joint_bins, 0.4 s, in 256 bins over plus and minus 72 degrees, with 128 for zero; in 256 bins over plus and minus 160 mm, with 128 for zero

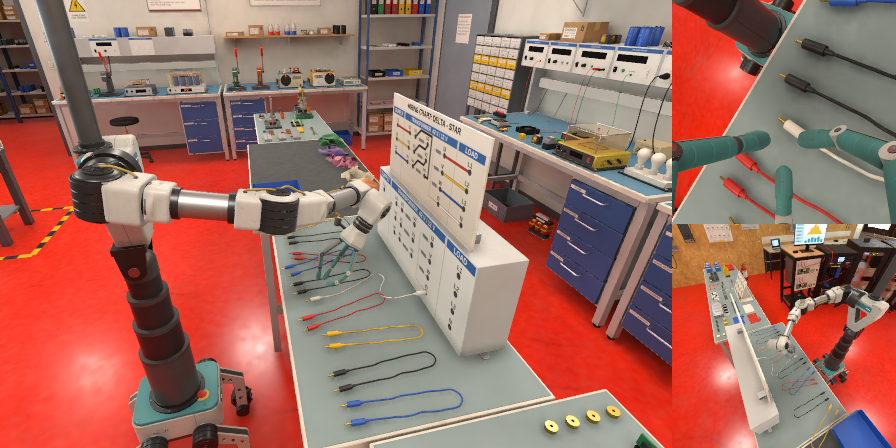R joints 82 15 -96 56 110 -106 42, 552 -122 883, -59 -1 -81, 81 0 -59, 28, tips 0 -20 199, 18 10 199, -18 10 200. Torso joints 396. Base. Camera 323 -1087 1619, 24 85 -48, 96 -27 -1

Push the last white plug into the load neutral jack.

122 127 127 128 124 131 126 41 128 128 128 128 128 128 128 128 128 128 128 128 128
